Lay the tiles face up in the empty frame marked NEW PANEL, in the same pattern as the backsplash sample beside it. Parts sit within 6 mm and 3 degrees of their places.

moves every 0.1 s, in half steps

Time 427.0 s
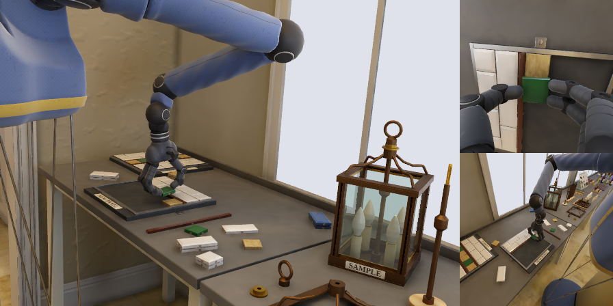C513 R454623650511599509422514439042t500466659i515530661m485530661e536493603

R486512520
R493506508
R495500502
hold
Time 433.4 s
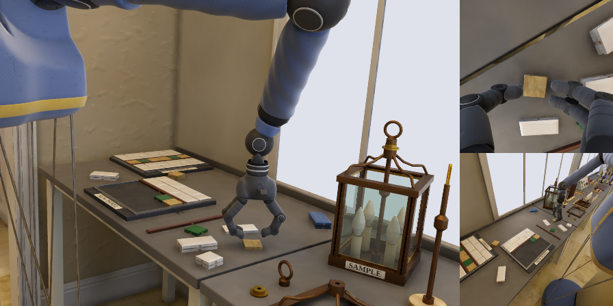C513 R525627571500600500401501489046t500465659i515534660m485534660e537474486

hold
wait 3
R499502502500502500500t500497503i500504505m500504505
R499506504502504501500
R498510506
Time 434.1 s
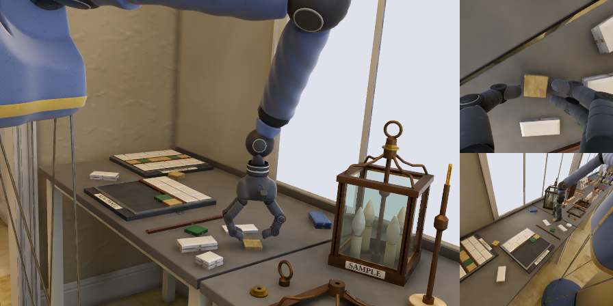C513 R525628572500600500400500491052t500463661i515537664m485537664e537474487

R499512504500502500500t500499501
R497516501
R497516501
R498512499t500500501
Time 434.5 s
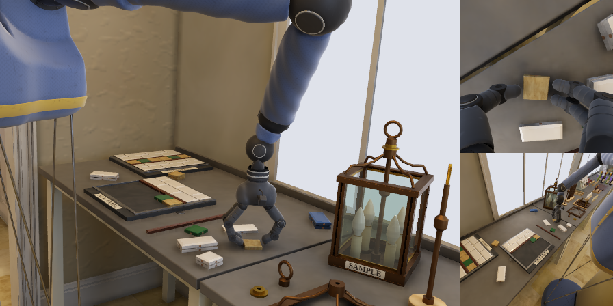C513 R525632573500600500400500491054t500462662i515538665m485538665e538476490

R498506499t500499501
Rt500499501
hold
hold
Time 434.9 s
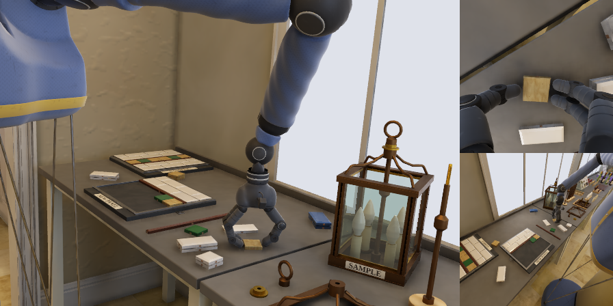C513 R525633573500600500400500491055t500461663i515538665m485538665e538476490

R498502499t500505495i500495495m500494495
R496506499
Ri500496496
Ri500497499m500497499
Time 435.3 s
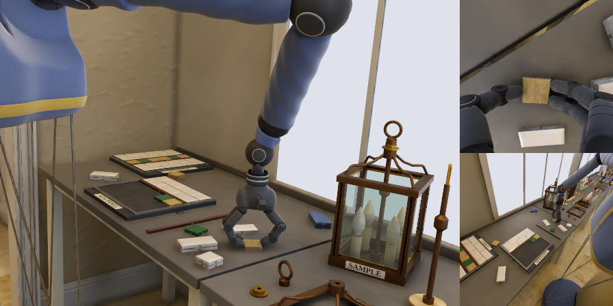C513 R525634572500600500400500491045t500466658i515533660m485533660e538476491

Rt500496505i500494500m500495500
Rm500495500
Rt500498502i500500499m500500499
Rt500505497i500500499m500500499
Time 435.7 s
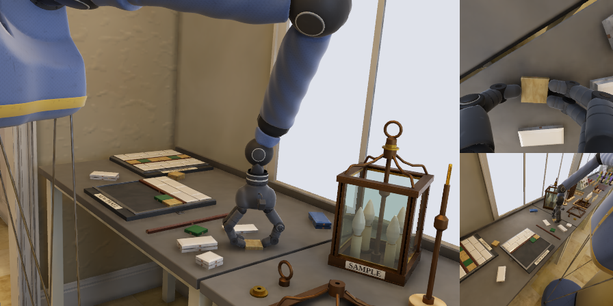C513 R525634572500600500400500491045t500462662i515530660m485530660e538476490

hold
Rt500505496i500497499m500498499
R498496499t500503497
Rt500502498
R498494499m500497500
hold
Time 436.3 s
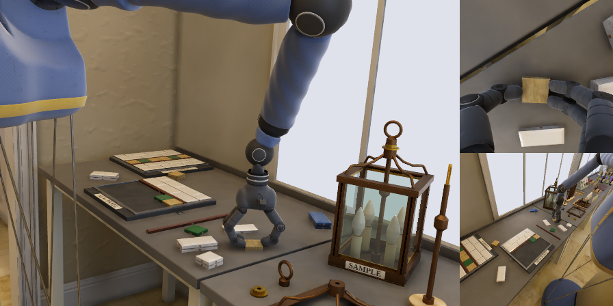C513 R525633572500600500400500491042t500465659i515530660m485530659e538476490

R497494501
R496494500t500503498m500497499
R496490499t500504498i500497499
R498484499m500496499
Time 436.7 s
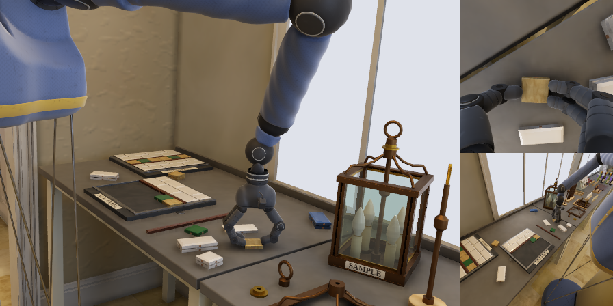C513 R525633572500600500400500491042t500465658i515529660m485530660e538476490

R494472504500498500500t500505498i500496499
R490462509501496498500m500495498
R479456520501492498500t500506498i500495499
R467456534499488497500
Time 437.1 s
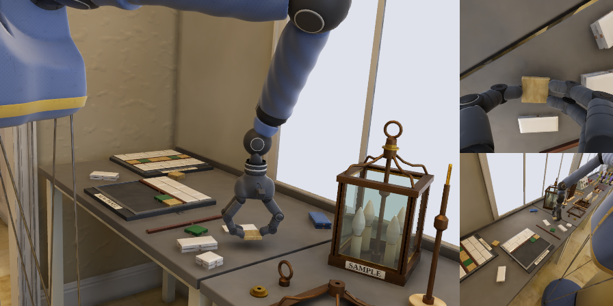C513 R523626575501600501401501488042t500465658i515529660m485529660e537475488

R452464550500488496500e519500544
R441474563500488496500t500507498i500494498m500494498e528504567
R433480573500488496500e531512585
R427488577501488498500e531514596
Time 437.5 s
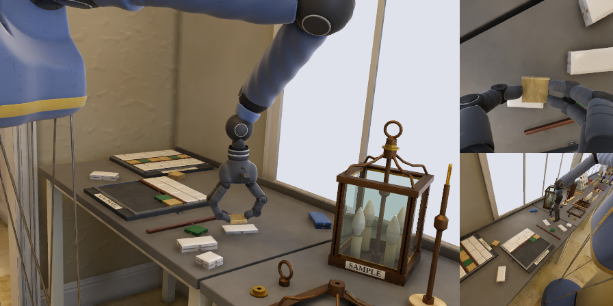C513 R512620588504600501402504479042t500465659i515529660m485529660e543476502

R426494580501486498500
R426496579501486498500
R424496578501488498500
R426496579501488496500
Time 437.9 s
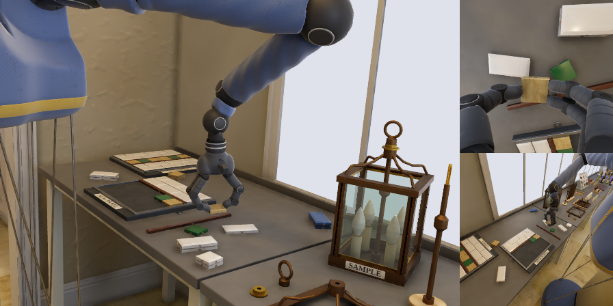C513 R496619606505600502405506470042t500465659i515529660m485529660e549481528

R426496579501488496500e507518631
R426496579501488496500
R426496579501486496500
R424498578501486496500
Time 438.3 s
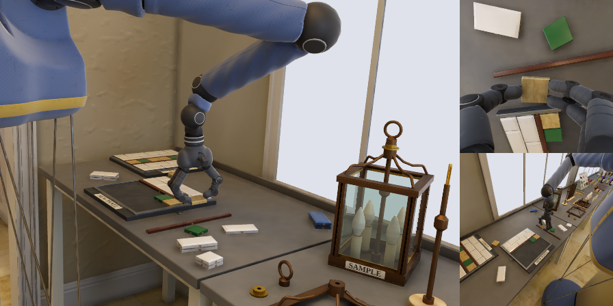C513 R480619623508600504409509460042t500465659i515529660m485529660e549486559

R426496580501488496500e479518631
R426496579501488498500e472512626
R426496579501488498500e465512622
R426498579501488496500e461516616
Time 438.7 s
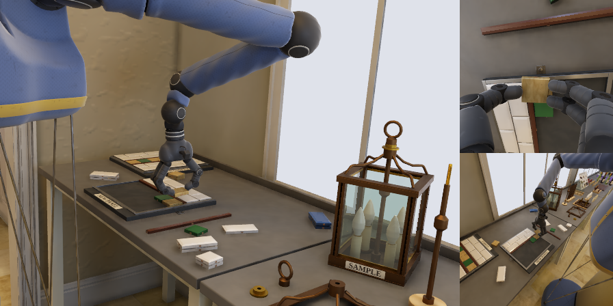C513 R465619641509599505413511452042t500465659i515529660m485529660e542489589

R427500577503486497500e453518608
R430504574503486497500e453518598
R438510564503488497500e455520581
R450516551503488497500e461520562
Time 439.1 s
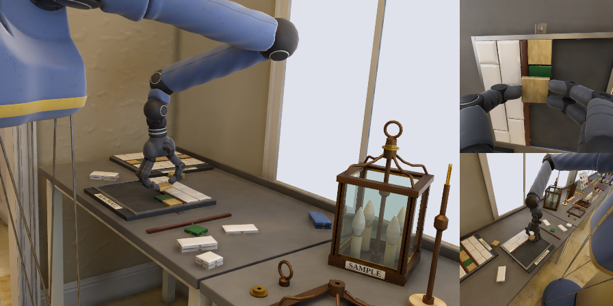C513 R450621657511599508418514444042t500465659i515529660m485529660e532493612

R465516534503490499500
R480512518503494499500
R493506508
hold
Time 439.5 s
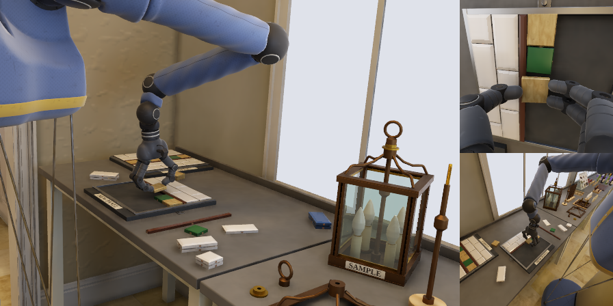C513 R446624662512599510421515440042t500465659i515529660m485529660e528496619

hold
R496498500
hold
hold
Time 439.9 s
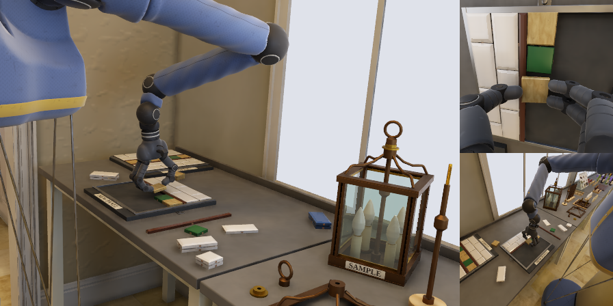C513 R445624663512599510421515440042t500465659i515529660m485529660e527496619

hold
R495500496498500499500
R493502495497500501500
R493506495
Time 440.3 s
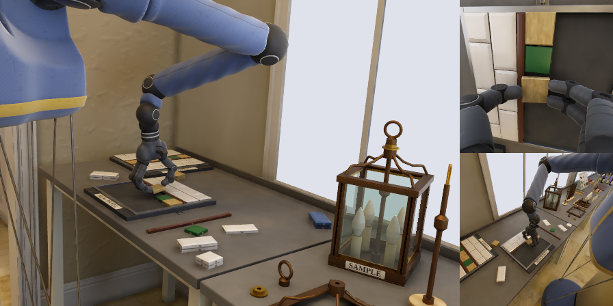C513 R445625662511599509421514440042t500465659i515529660m485529660e527496619

R495510496
R494512498
R496512499
R498508499
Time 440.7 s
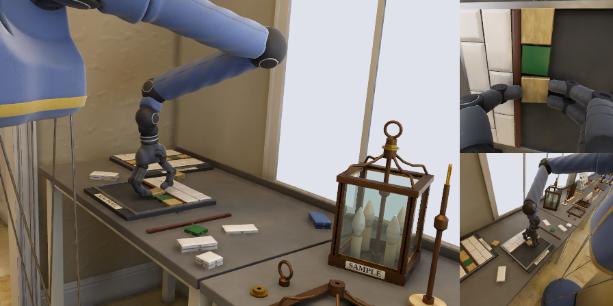C513 R444628661511599509421514440042t500465659i515529660m485529660e527499618

R498504499
R498500499499500502500
R499498497
hold
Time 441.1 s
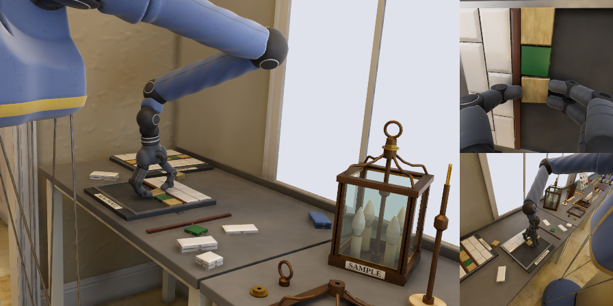C513 R445629661510599508421513440042t500465659i515529660m485529660e527499617

hold
R498498499
hold
Rt500506498i500496499m500495498
Rt500502499i500499499m500498499
Rt500499501i500501500m500501500
R501496503t500499502i500502500m500502500
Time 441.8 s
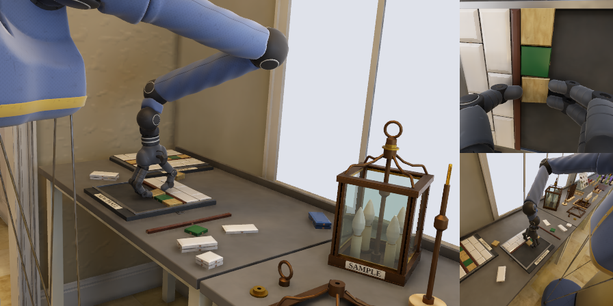C513 R445629661510599508421513440042t500465659i515529660m485529660e527499617

R506496507
R506496507t500500499i500504500m500504500
R503498503t500501498
Ri500503500m500503500
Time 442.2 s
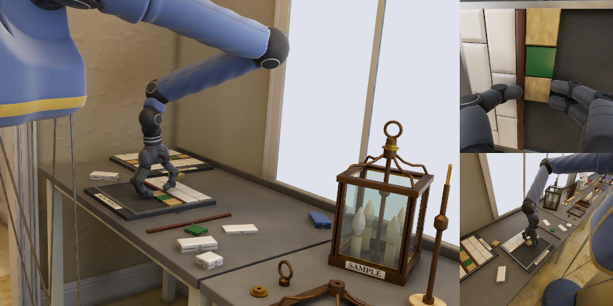C513 R446629662510599508421513440046t500465659i515533660m485533660e528499616

R498494499m500501500
R496488499
R496482499
R497478503498498499500
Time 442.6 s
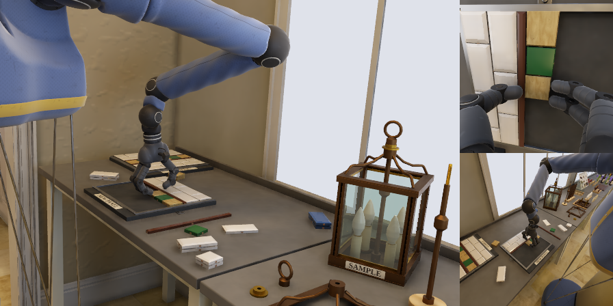C513 R446626662510599508421513440047t500465658i515534660m485534660e528498616

R499476513498496499500
R502476527497492501500
R505476543497490503500
R506478562497488503500e498472516
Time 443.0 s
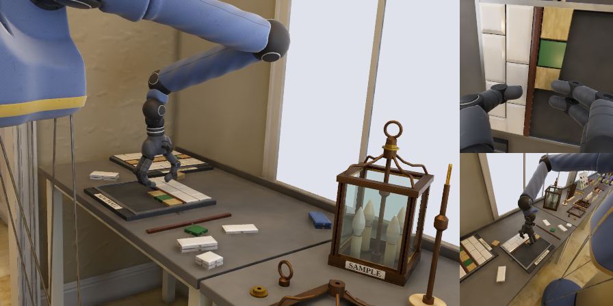C513 R447622670508599507425511435047t500465658i515534660m485534660e528494618

R507484580497488503500
R510488594497488503500
R512492601499488504500
R513494604499490504500
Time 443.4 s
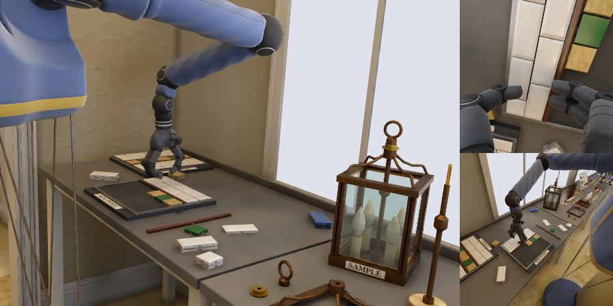C513 R450620691505600505431507428047t500465658i515534660m485534660e524490626

R514496602497490503500e470490544
R511496603497488501500e466488549
R511498603499488502500e461496549
R511502599499488502500e460502547
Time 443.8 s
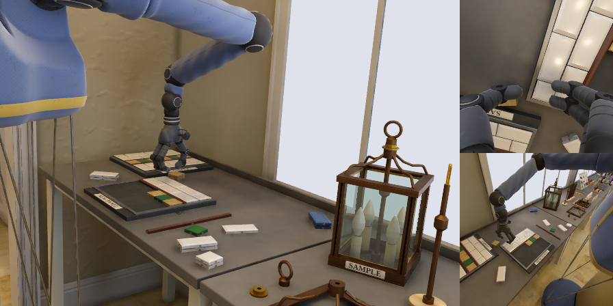C513 R454620713502600502437503422047t500465658i515534660m485534660e517488636

R512506595499488502500e455506549
R511514582497488501500e454508546
R509518566497490501500
R504520545499492502500
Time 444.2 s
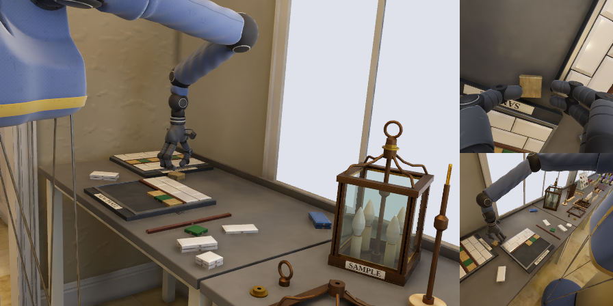C513 R456624730500600499444500417047t500465658i515534660m485534660e507489647

R501516526
R498508510503498499500
R497502501
hold
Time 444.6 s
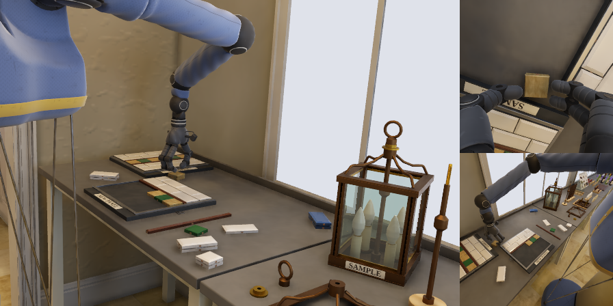C513 R456626732500600500445500416047t500465658i515534660m485534660e504491649

R498498499500500500500
hold
hold
hold
R500496500t500496507i500509513m500509513
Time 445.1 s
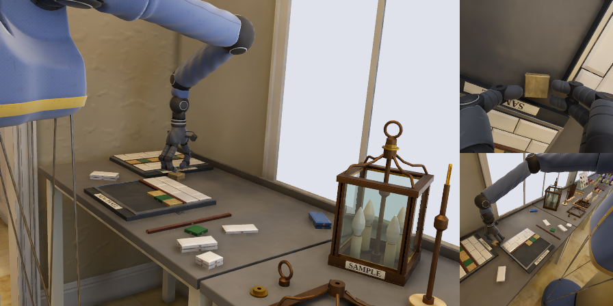C513 R456626732500600500446500416047t500465659i515535661m485534661e504491649

R500496504t500489517i500512518m500512518
R503498508t500488516
R503498510t500492510m500504506
R501498509t500495504
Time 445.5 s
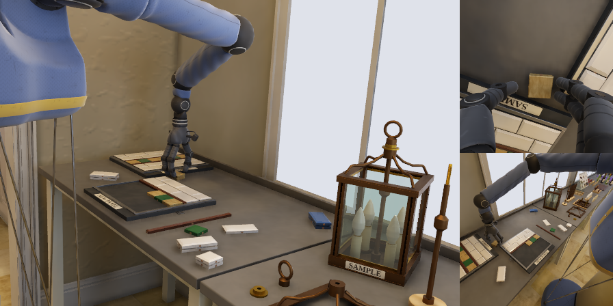C513 R458626734500600500445500416072t500452677i515547678m485547678e504491649

R499498504t500499500
hold
R498498499
hold
hold
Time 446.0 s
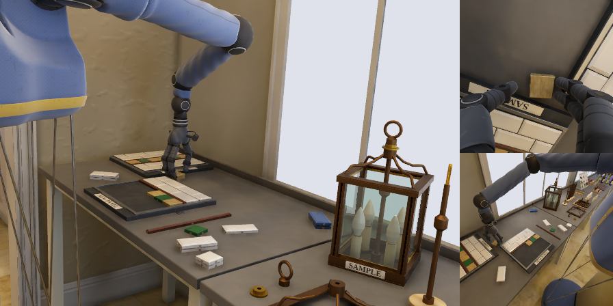C513 R458626735500600500446500416072t500452676i515547678m485547678e503491650

R497500501
R499502502
R501506503
R502506505
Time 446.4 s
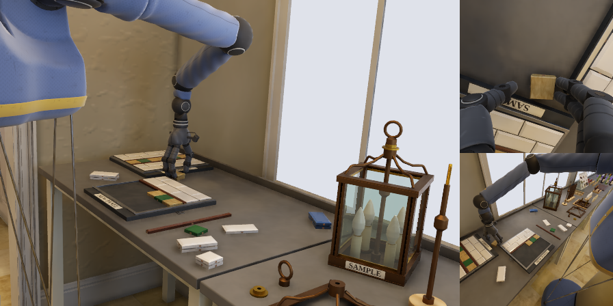C513 R458628735500600500446500416072t500452676i515547678m485547678e503491650

R502506507
R503504508
R503502508
R505500509
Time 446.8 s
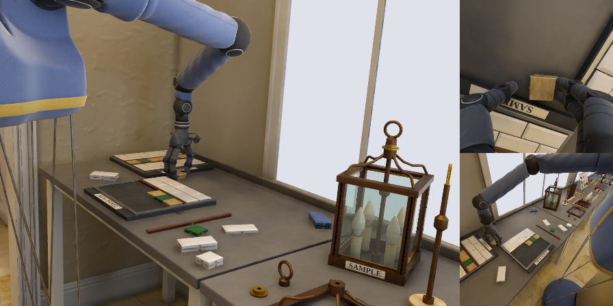C513 R459629737500600500446500416073t500452676i515547678m485547678e502492651

R505500509
R505500509503502499500m500500501
R505500510
R505498510m500499501
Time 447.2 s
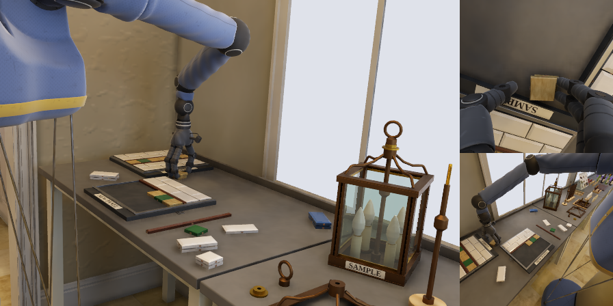C513 R461629739500600500445500417074t500452676i515548678m485548678e501492651

R503500510i500498500m500498500
R502500507
R502498505
R499494502i500498500m500498500
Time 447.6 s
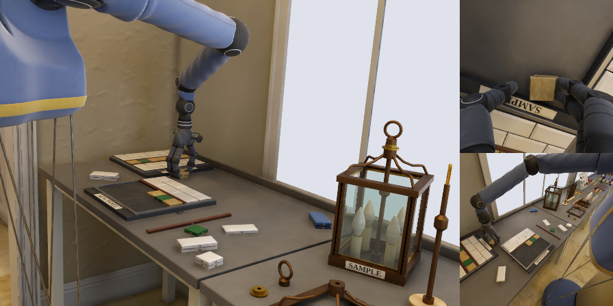C513 R462629740500600500445500417073t500452676i515547678m485547678e500492652

R496490499
R497486497
R497486497i500500501m500500499
R496486499i500501500m500501500
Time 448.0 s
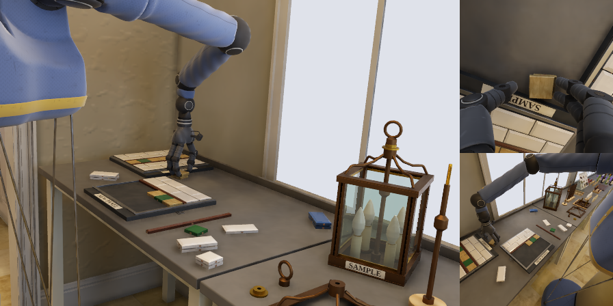C513 R462627740500600501445501417072t500452676i515546678m485546678e501491651

R496486499m500501500
R496486499
R498486499
R498486499
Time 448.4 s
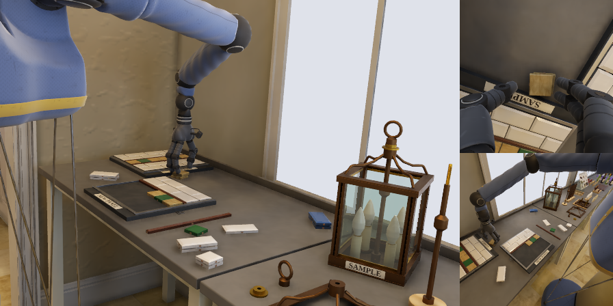C513 R462624740500600501445501417073t500452676i515547678m485547678e502490651

R497488497
hold
hold
R497498501
hold
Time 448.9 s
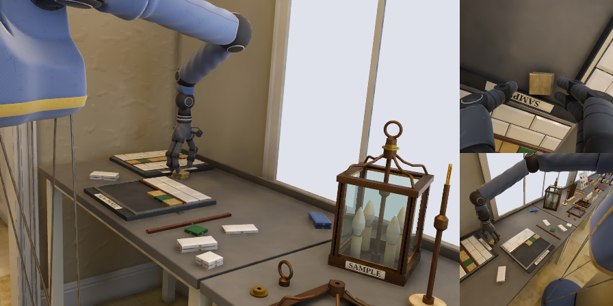C513 R461623740500600501445501417073t500452676i515547678m485547678e502489651

hold
hold
hold
R495502496t500505493i500495493m500495493
R494506493498498499500
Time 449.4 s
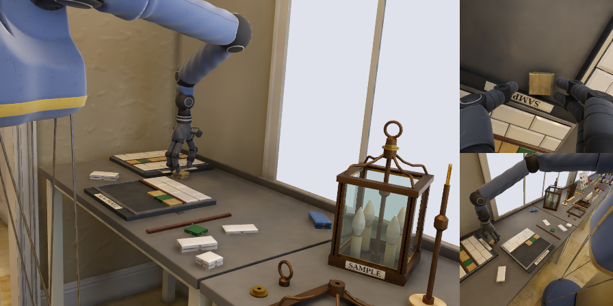C513 R461624740500600500445501417066t500455673i515543675m485543675e502489651

R494508493t500505493i500495493m500496493
R494508493500498500500t500505493i500496493m500496493
R492508493t500503499i500499500m500499500
R494508493t500504501i500498501m500498501
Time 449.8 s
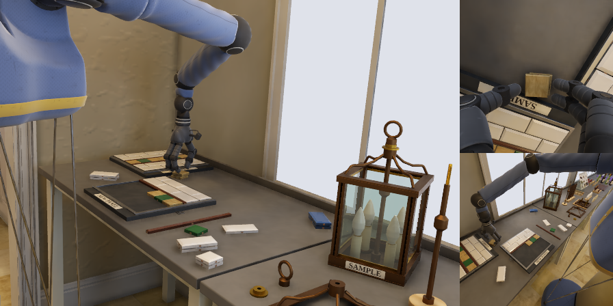C513 R460626738500600500446500416057t500460667i515540669m485540669e502491651

R495510496t500500499i500499497m500499497
R496512499t500501500i500499499m500499499
R498510499t500502500i500497498m500497498
R498508499t500499497i500500498m500500498
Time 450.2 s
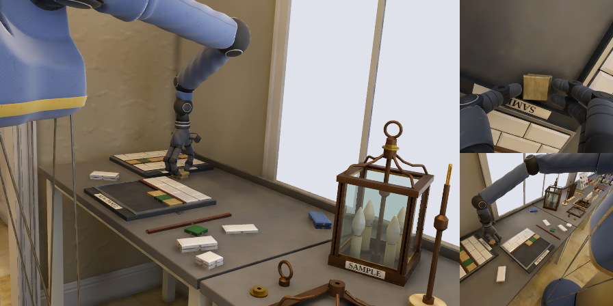C513 R460629738500600500446500416052t500462667i515537668m485537668e501493651

R498506499t500500499i500499499m500499499
R498504499t500498498i500501498m500501498
Rt500500499i500500499m500500499
Rt500504498i500497499m500497499
Rt500499499i500501499m500501499
hold
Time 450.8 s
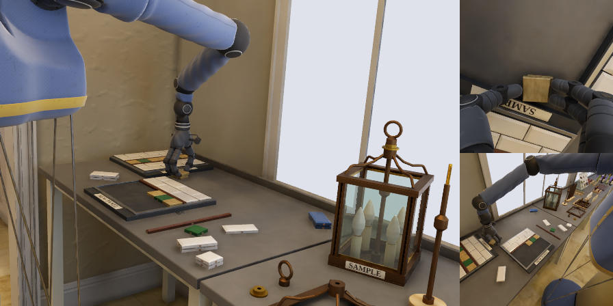C513 R460630738500600500446500416050t500463664i515536665m485536665e501493651

Rt500500497i500498495m500498495
R498502499t500504495i500496495m500496495
R498506499i500496496m500495496
Ri500496499m500496499
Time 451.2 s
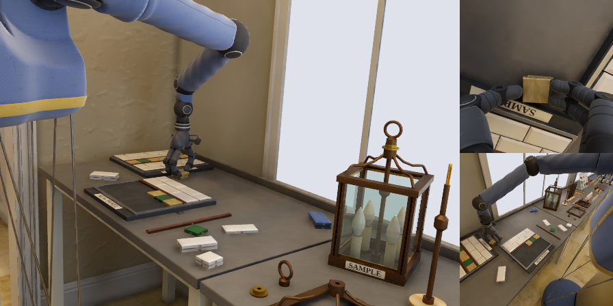C513 R460631738500600500446500416046t500465659i515533660m485533660e501494651

Ri500495500m500495500
Rt500501500i500495500m500495500
Rt500498502i500499500m500499500
Rt500502501i500499499m500499499
hold
Rt500503498i500498499m500498499
